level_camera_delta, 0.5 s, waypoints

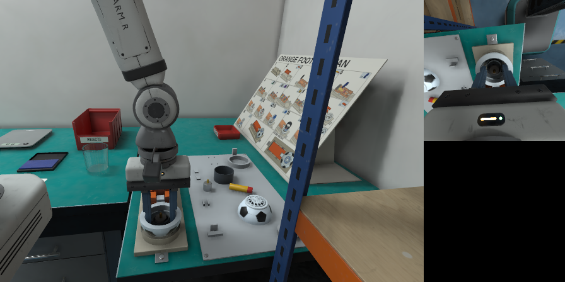R -86 310 384, 0 100 0, -98 0 -20, 35. Base. Camera 359, 2 36 93, 100 -5 0

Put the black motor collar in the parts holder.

R500499500500500500465 B500500500
